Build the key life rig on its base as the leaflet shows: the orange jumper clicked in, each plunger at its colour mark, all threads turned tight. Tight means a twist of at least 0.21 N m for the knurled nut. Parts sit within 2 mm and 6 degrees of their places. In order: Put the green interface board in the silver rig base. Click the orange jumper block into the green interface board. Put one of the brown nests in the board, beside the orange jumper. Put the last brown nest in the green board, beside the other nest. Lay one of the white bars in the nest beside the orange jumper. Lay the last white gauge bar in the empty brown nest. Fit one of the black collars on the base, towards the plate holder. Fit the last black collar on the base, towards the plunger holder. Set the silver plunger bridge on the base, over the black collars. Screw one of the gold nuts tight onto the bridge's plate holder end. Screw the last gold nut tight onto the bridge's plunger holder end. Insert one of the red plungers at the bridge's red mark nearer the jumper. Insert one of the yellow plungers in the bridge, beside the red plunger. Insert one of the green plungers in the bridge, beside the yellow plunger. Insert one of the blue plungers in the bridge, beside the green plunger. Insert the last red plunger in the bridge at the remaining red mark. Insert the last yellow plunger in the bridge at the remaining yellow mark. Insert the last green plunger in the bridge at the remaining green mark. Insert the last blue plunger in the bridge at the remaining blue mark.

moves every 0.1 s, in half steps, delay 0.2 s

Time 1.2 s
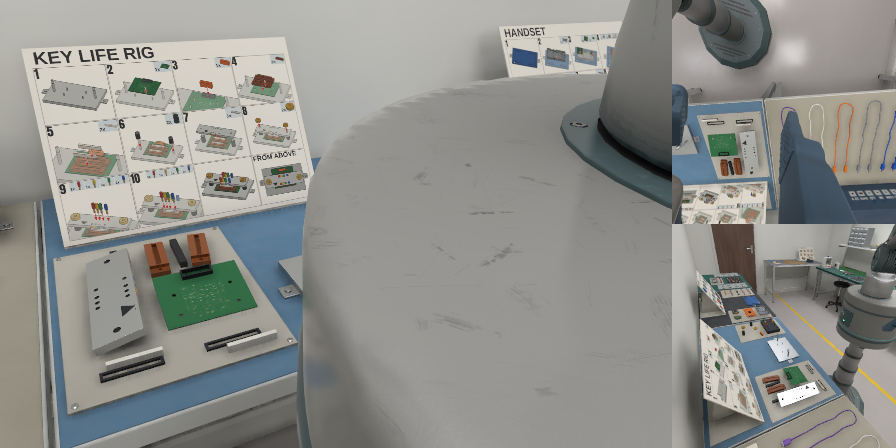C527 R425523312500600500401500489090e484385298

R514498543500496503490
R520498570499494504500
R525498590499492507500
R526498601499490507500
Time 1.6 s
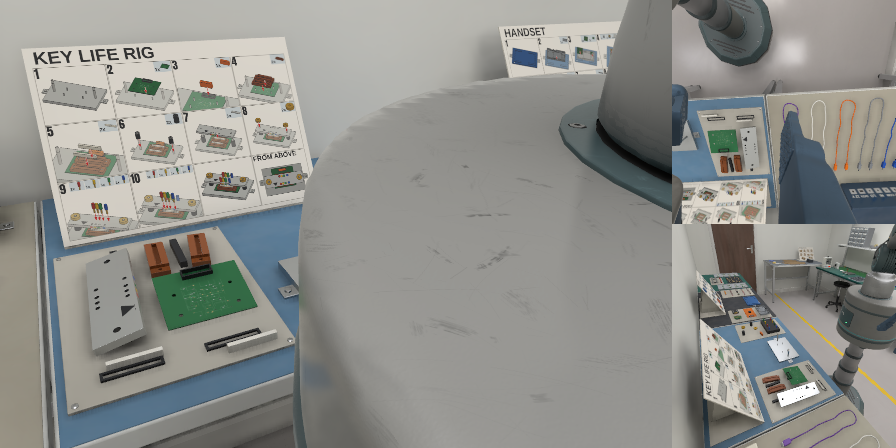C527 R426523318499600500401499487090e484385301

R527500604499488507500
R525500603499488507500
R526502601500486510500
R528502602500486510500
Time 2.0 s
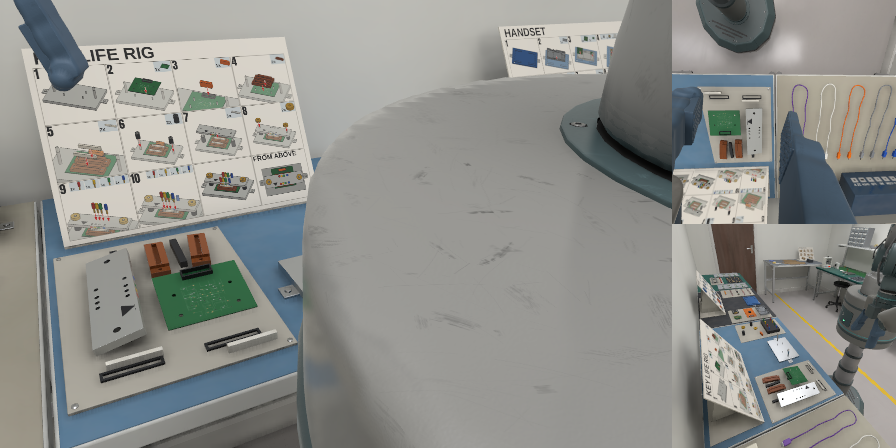C527 R432524340493600498402493479080e488385311

R528504602500486510500
R525504603498486509500
R526506601499488507500
R527508604499488507500
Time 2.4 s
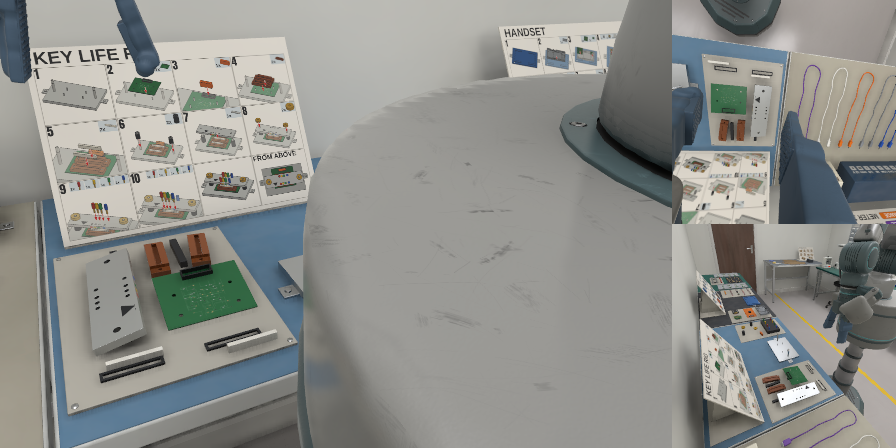C527 R437525362486599495406485469080e492388324

R526510601499488507500
R526516598499490507500
R524520589499492507500
R518524564499494504500
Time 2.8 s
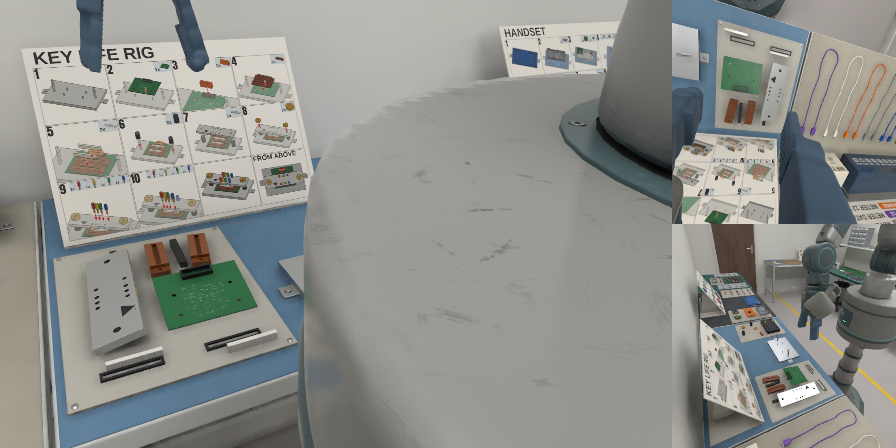C527 R442527385481598492410480461080e495394338

R511522537500496503500
R506512515
hold
hold
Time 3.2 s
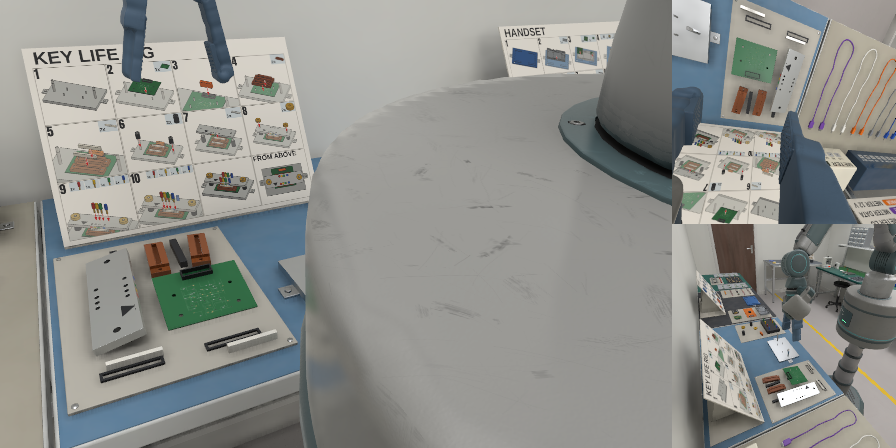C527 R445533397479597489413476458080e496401348

R503498497
hold
hold
R503496497
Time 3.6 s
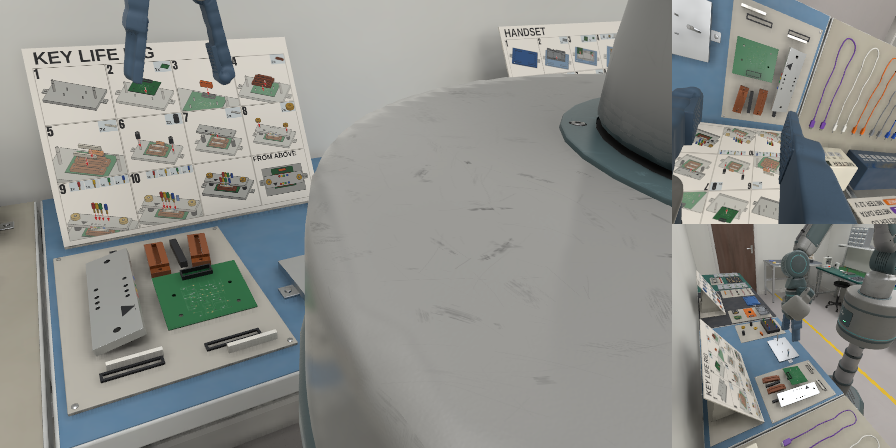C527 R445533397479597490412477458080e496402349

R504494495
hold
hold
R504498498
hold
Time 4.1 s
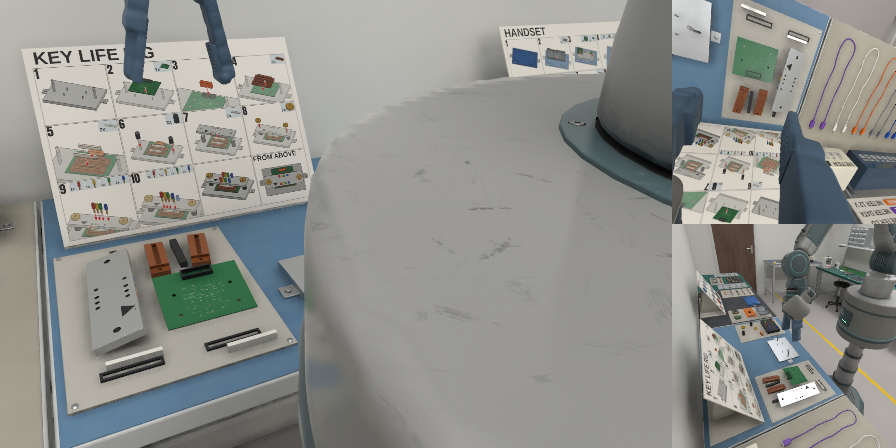C527 R446532397479597490412477458080e496401348

B501497500
B505490500
B508485500
B506487500
hold
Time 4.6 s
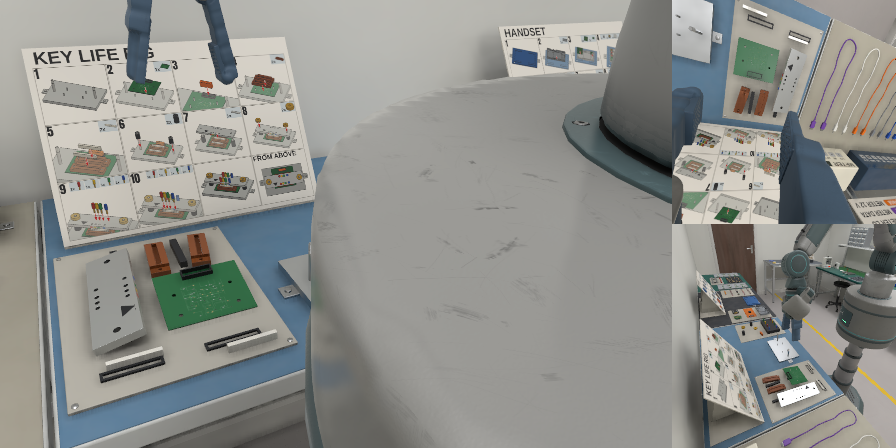C527 R447533398479597490412477458080e498401349

hold
hold
hold
hold
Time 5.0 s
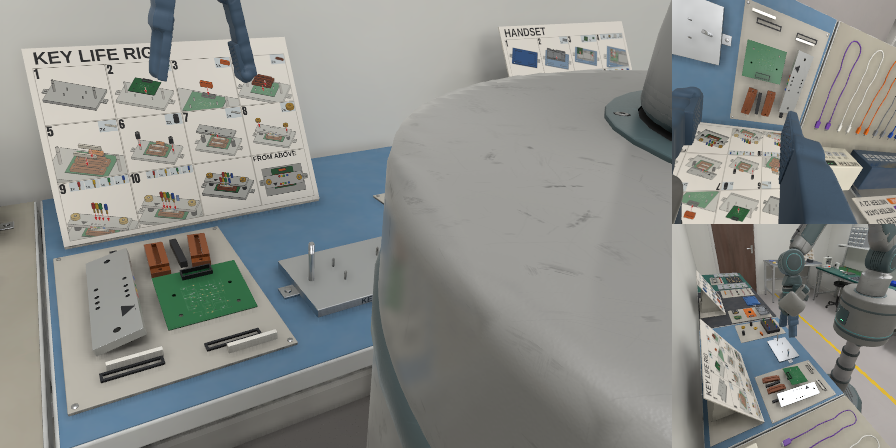C527 R451532400479597490412476458080e501401351

hold
hold
hold
hold
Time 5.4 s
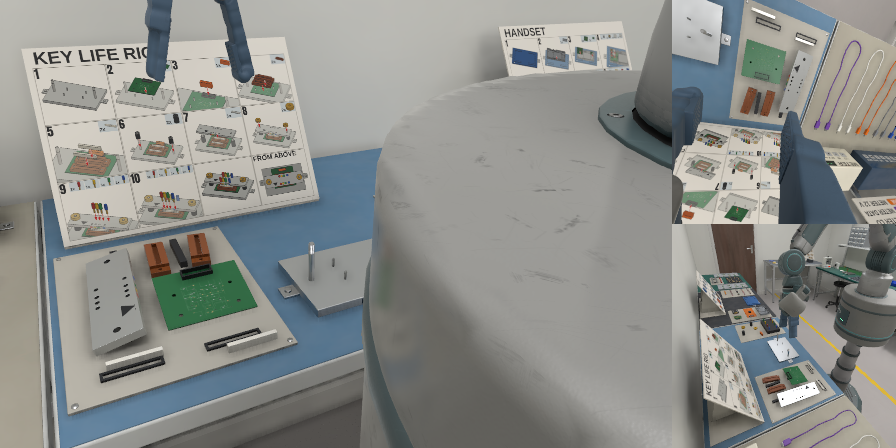C527 R451533400479597490412477458080e501401351

R504502498
R504512498e499518504
R501522498e500532503
R501532498e499542502
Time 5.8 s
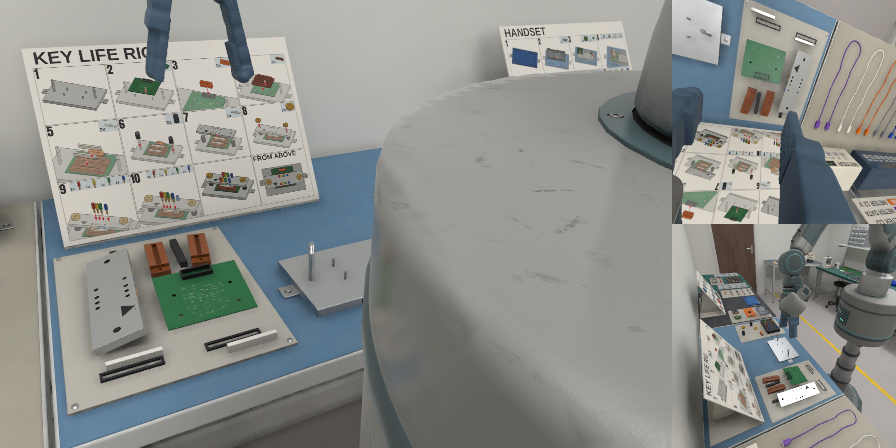C527 R451533400479597490412477458080e501401351

R501538498e499546504
R503548497e497550507
R504550498e497550507
R504544498e498548506
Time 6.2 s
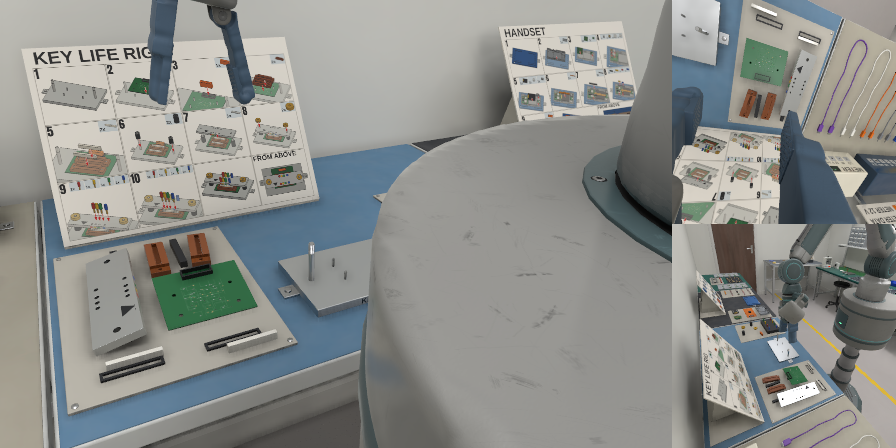C527 R450539400479597490412477458080e501409351

R503538497e499546504
R503538497e497546503
R501540498e497546503
R503538500e499546504
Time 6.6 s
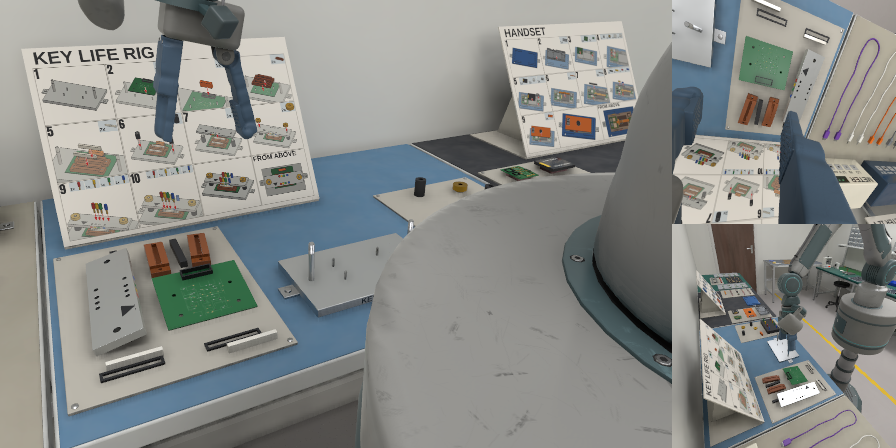C527 R451551400479597490412477458080e501418352

R503538500e499546504
R503536497e499544502
R503538497e499546502
R501540498e497548503
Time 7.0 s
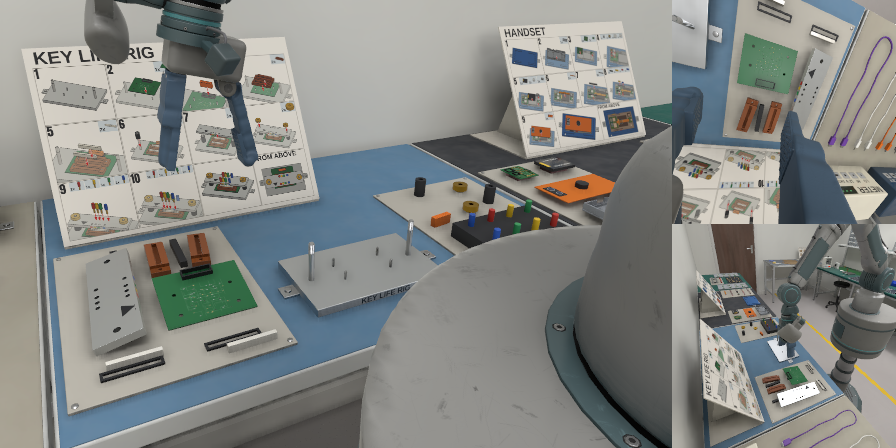C527 R451560400479597490412477458080e501427352

R501542498e499548504
R501540498e499546504
R503538497e500544503
R504536498e500544503
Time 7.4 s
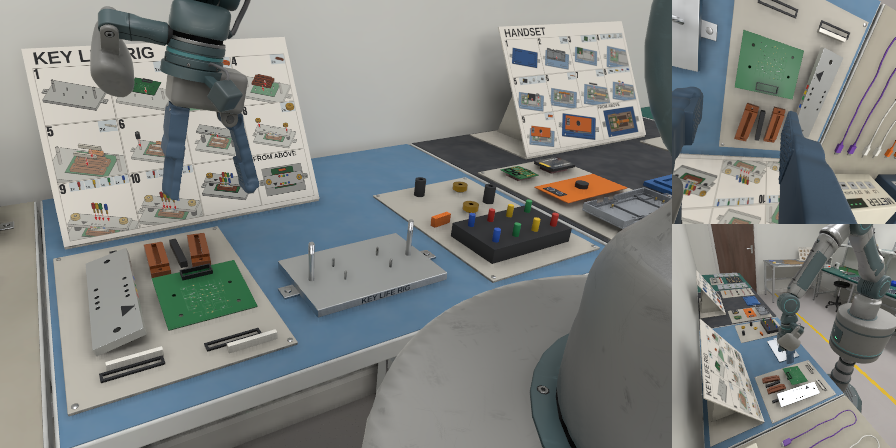C527 R450569400479597490412477458080e500437352

R503538500e500544503
R501536498e499544502
R501538498e499546502
R503538497e499546502
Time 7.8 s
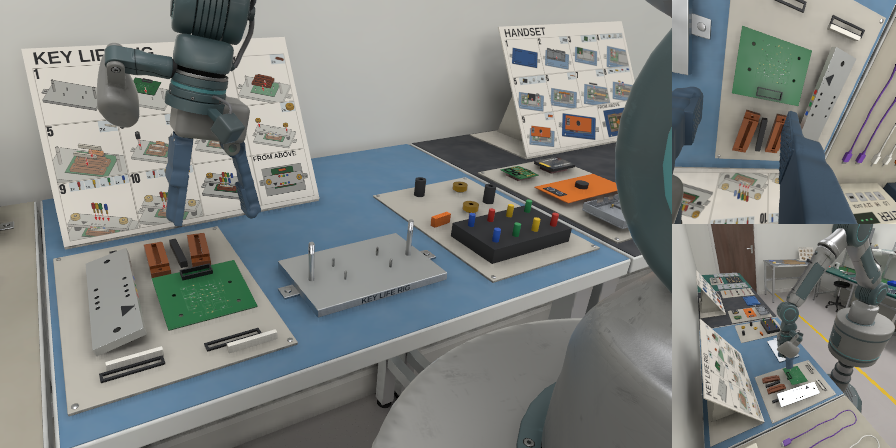C527 R451578400479597490412477458080e501446352

R503536497e502544501
R501526498e501538498
R501514498e500526500
hold
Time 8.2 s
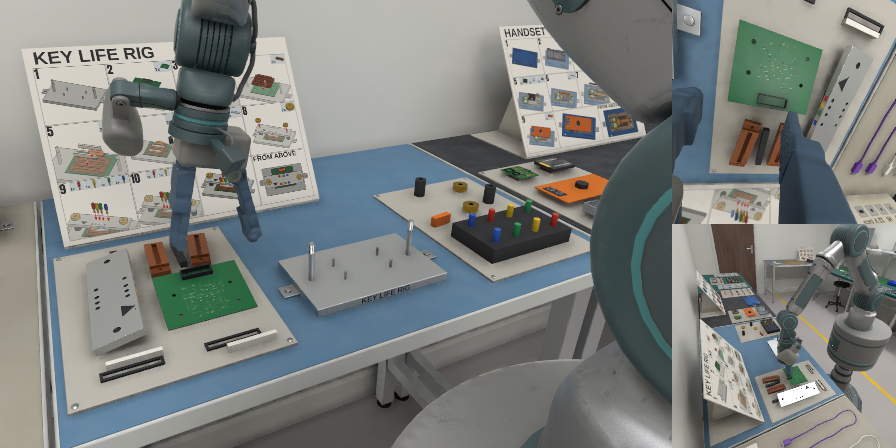C527 R451586400479597490412477458080e501455352

hold
hold
R503500500
hold
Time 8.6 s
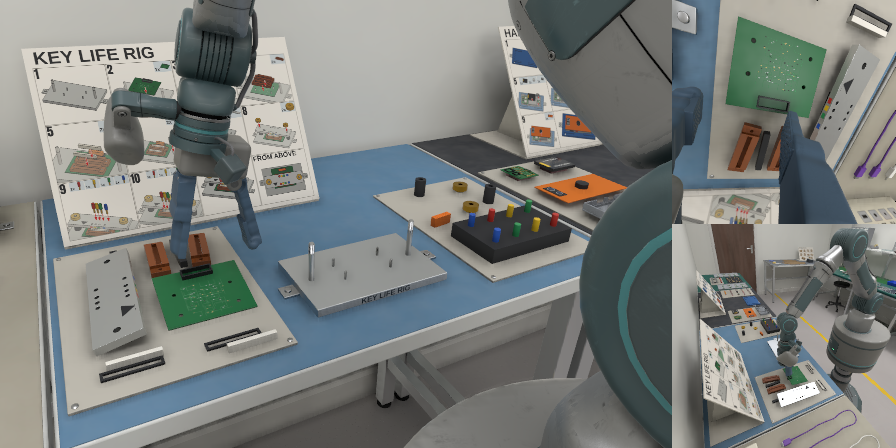C527 R451588400479597490412477458080e501457351

R503496497502500501500
R500490487511496506500
R496484479520494511500
R496494479524494512500
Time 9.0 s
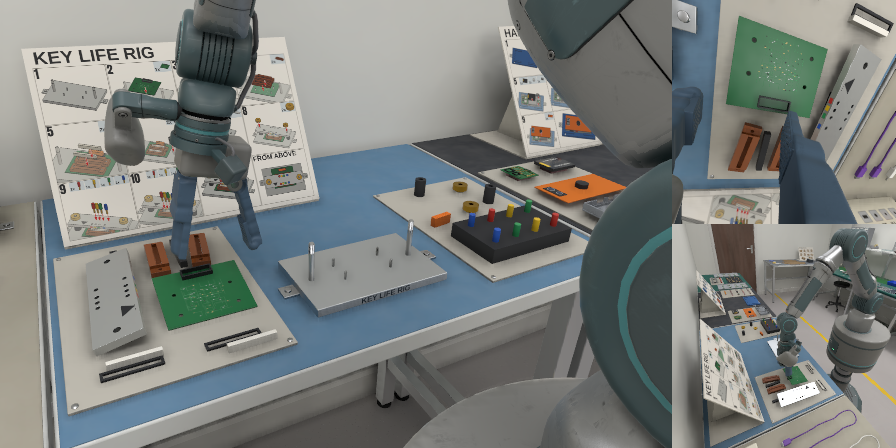C527 R451588400479597490412477458080e501457351

R497508485521494512500
R501510493512496507500
hold
hold
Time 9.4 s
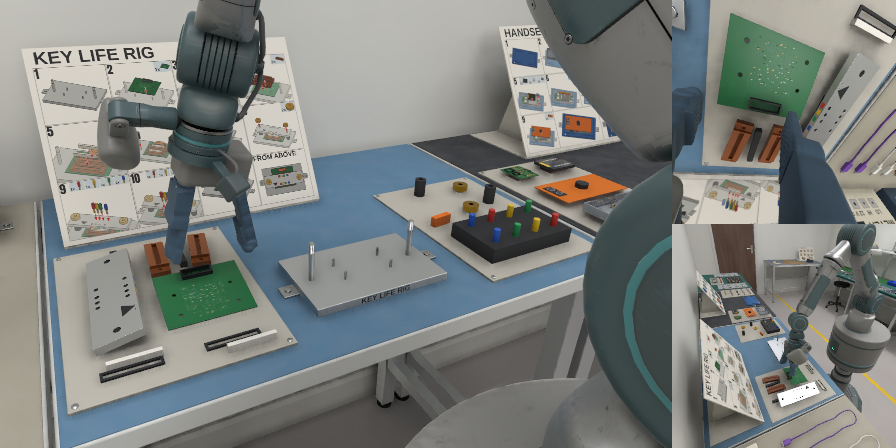C527 R449588396471596504416477450080e502452346

hold
R501510496
R500522497
R501526498501500498500
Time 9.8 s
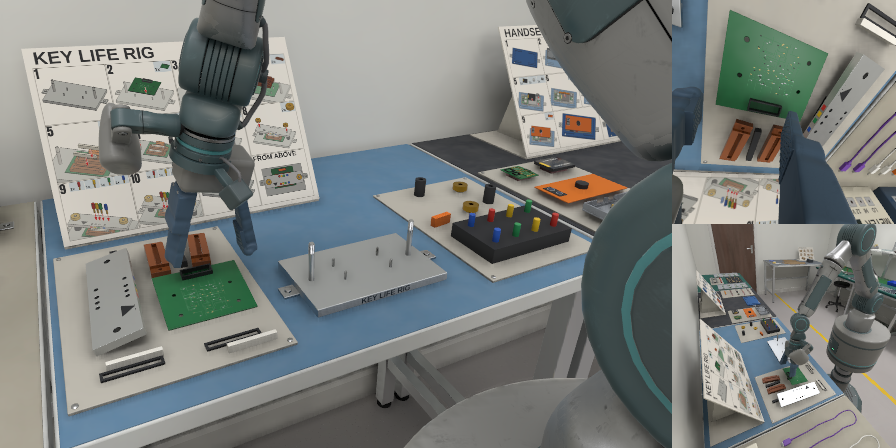C527 R450589396470595505417477449080e503452345

R503522500
R503512497
hold
hold
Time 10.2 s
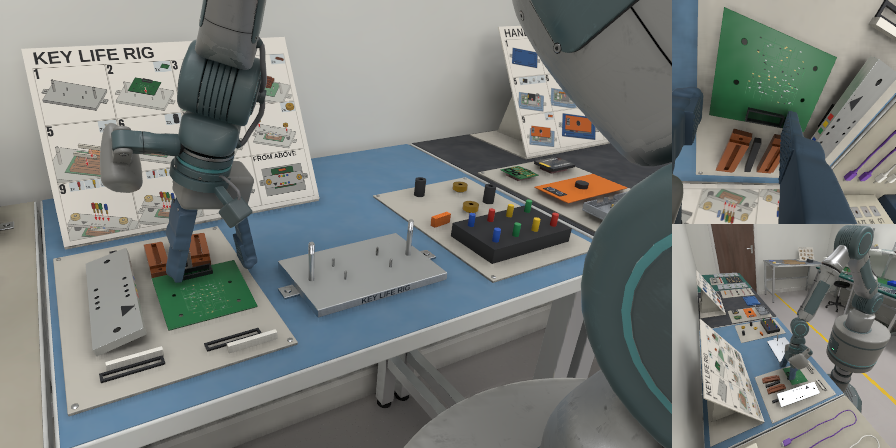C527 R449594396471595506417478449080e500455348

hold
R503498500
R504498501502500501488
hold
hold
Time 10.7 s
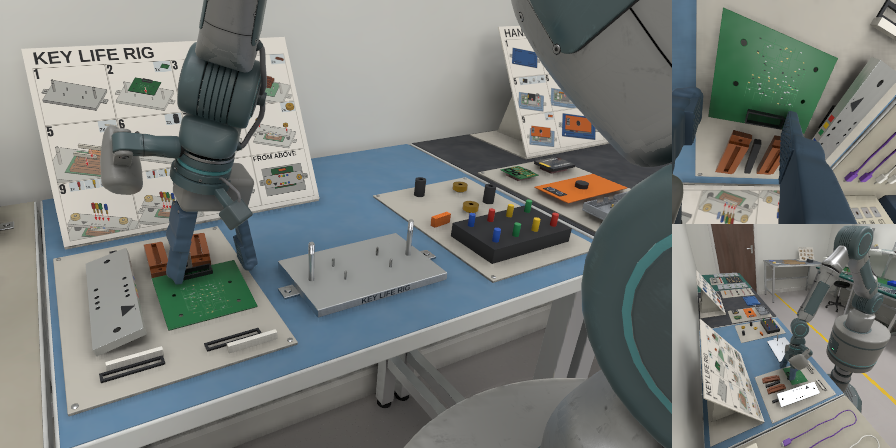C527 R449595396471595506417478449080e500455348

hold
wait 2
R501498498500500500511
hold
hold
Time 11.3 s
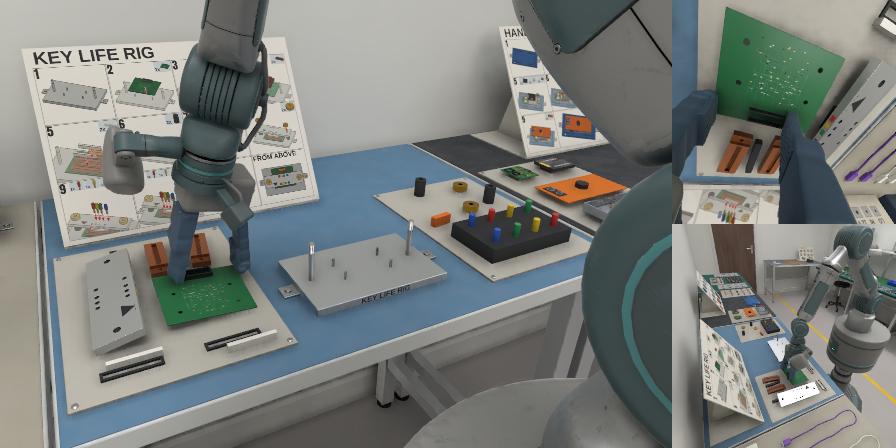C527 R450595396470595506417478449069e500455348

hold
R503490497
R503478497
R500470497
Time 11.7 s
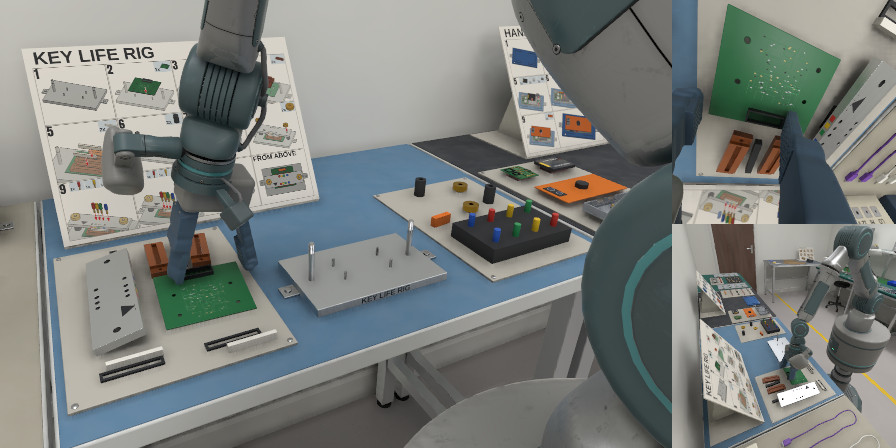C527 R450595396470595506417478449080e500455348

R500470497
R501476498
R501486498
hold
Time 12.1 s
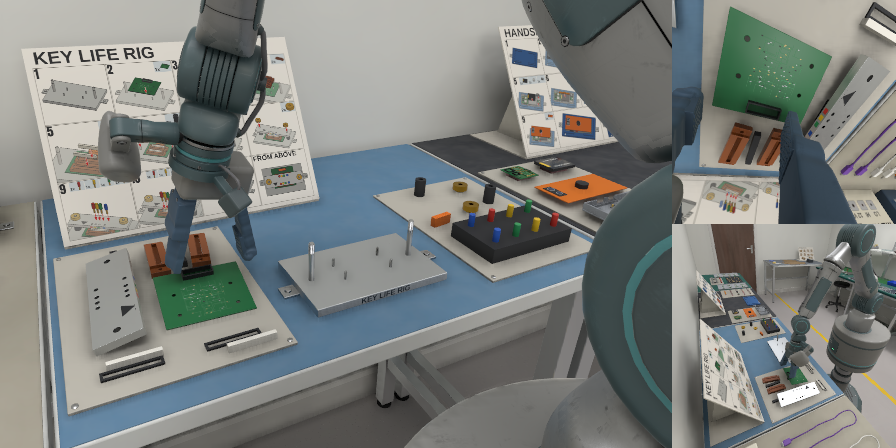C527 R449591396470595506417478449080e502452346

hold
hold
R501510498499500502500
R503522500497502500500
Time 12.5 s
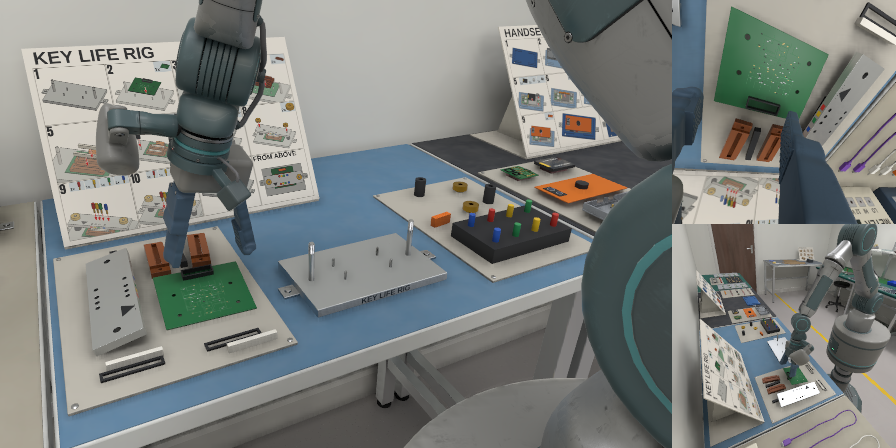C527 R449588396471595506417478449080e502451345

R503528500
R501522498
R503512497
hold
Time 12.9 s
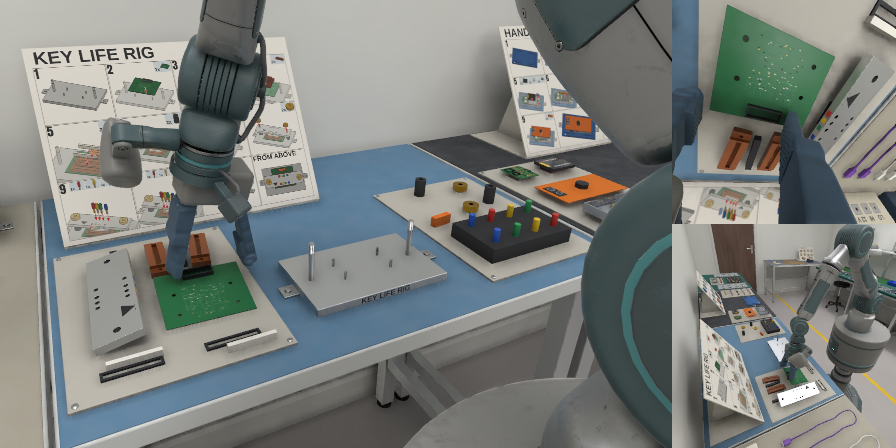C527 R449593396471595505416477450080e501454347

hold
hold
R503498500
R504498498502500501488
R504498498
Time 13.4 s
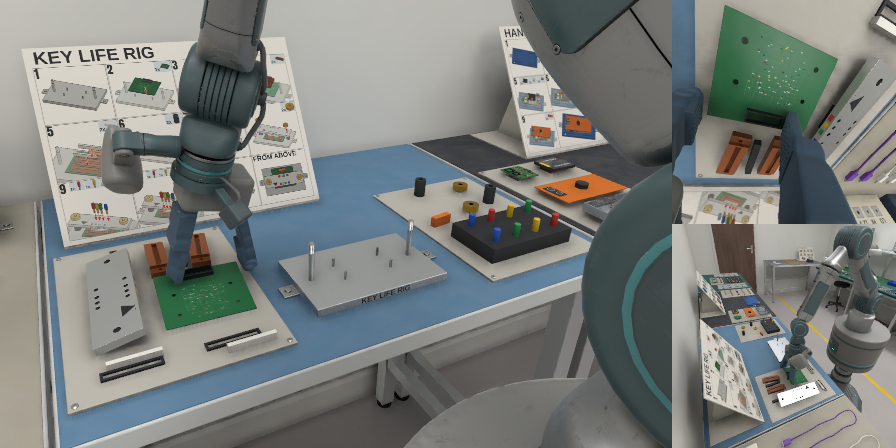C527 R449595396471595505416477450080e500455348

R504498498500500500500
hold
hold
hold
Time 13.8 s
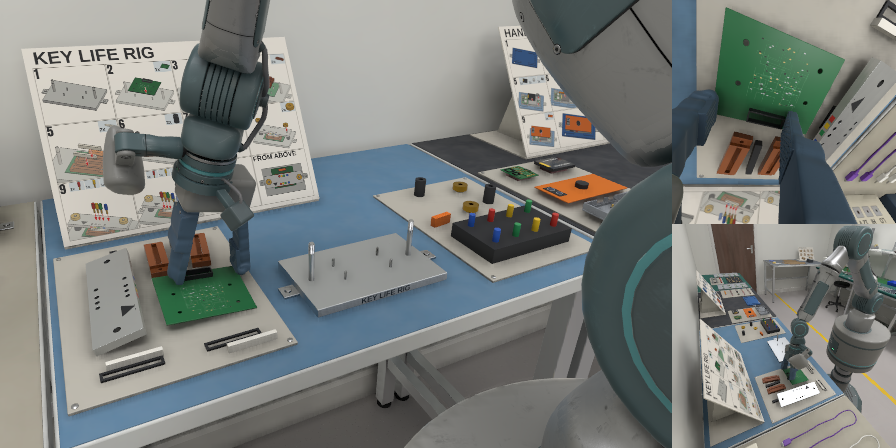C527 R450595396470595506416477450068e500455348

R501496498500500500511
hold
hold
hold
hold
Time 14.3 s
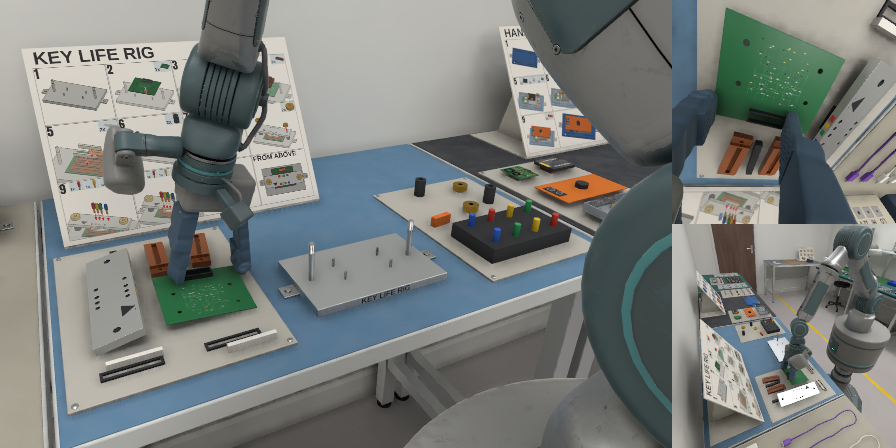C527 R450595396471595506416477450070e500455348

hold
R501490498
R500478497
R500470497
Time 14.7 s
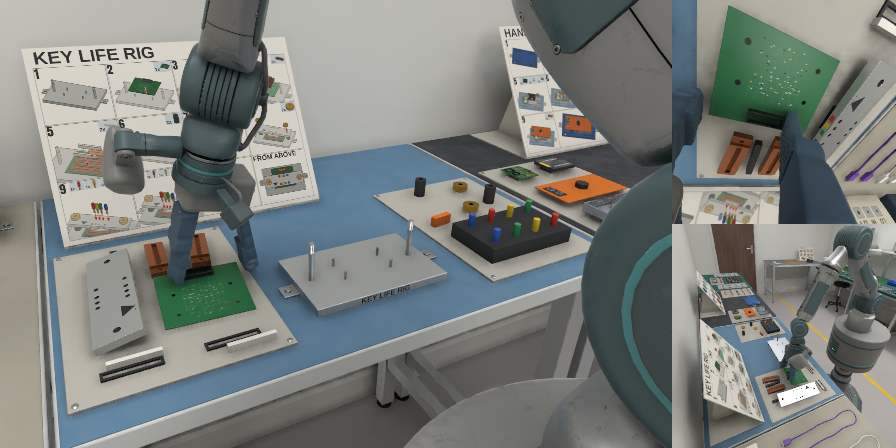C527 R450595396471595506416477450080e500455348

R501470496
R503478497
R501488498
hold
